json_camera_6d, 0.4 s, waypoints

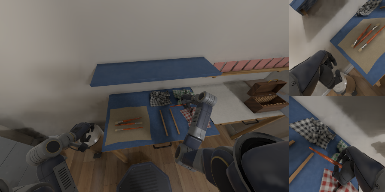R 294 70 729, 0 66 75, -14 -75 65, 2, tips 18 34 106, 18 57 108, 7 45 64, -10 42 57, -22 41 52. L -309 222 561, 1 59 81, -10 80 -59, 7, tips 18 -31 106, 18 -63 108, 7 -43 74, -10 -40 66, -21 -39 60. Base. Head -9 49. Camera 1442, 0 -66 -75
{"right": {"position": [0.294, 0.070, 0.729], "rotation": [-0.990, 0.106, -0.093, -0.140, -0.747, 0.650], "gripper": 0.002, "thumb": [0.018, 0.034, 0.106], "index": [0.018, 0.057, 0.108], "middle": [0.007, 0.045, 0.064], "ring": [-0.010, 0.042, 0.057], "little": [-0.022, 0.041, 0.052]}, "left": {"position": [-0.309, 0.222, 0.561], "rotation": [0.995, 0.076, -0.067, -0.101, 0.802, -0.589], "gripper": 0.007, "thumb": [0.018, -0.031, 0.106], "index": [0.018, -0.063, 0.108], "middle": [0.007, -0.043, 0.074], "ring": [-0.010, -0.040, 0.066], "little": [-0.021, -0.039, 0.060]}, "base": [0.000, 0.000, 0.000], "head": [-0.149, 0.850]}

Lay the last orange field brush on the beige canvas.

{"right": {"position": [0.159, 0.125, 0.683], "rotation": [-0.990, 0.102, -0.095, -0.139, -0.759, 0.636], "gripper": 0.000, "thumb": [0.018, 0.038, 0.104], "index": [0.019, 0.052, 0.106], "middle": [0.007, 0.045, 0.064], "ring": [-0.011, 0.042, 0.057], "little": [-0.021, 0.041, 0.052]}, "left": {"position": [-0.319, 0.226, 0.559], "rotation": [0.993, 0.089, -0.079, -0.118, 0.800, -0.589], "gripper": 0.007, "thumb": [0.018, -0.031, 0.106], "index": [0.018, -0.063, 0.107], "middle": [0.007, -0.044, 0.073], "ring": [-0.010, -0.040, 0.066], "little": [-0.021, -0.039, 0.060]}, "base": [0.000, 0.000, 0.000], "head": [-0.151, 0.850]}
